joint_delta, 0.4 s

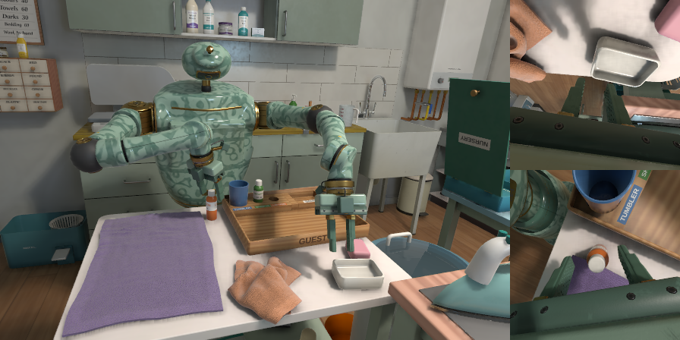R joints 93 28 -78 120 -118 105 -68, 381 -33 89, -18 23 -96, 81 59 -1, 66. L joints 113 19 -116 48 123 -63 31, 768 197 92, 43 -10 -90, 24 97 0, 31. Torso joints 210. Base. Camera 1315 -215 495, -89 31 -32, 32 95 4

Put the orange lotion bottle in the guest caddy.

R468504471497469467501500 B500500500
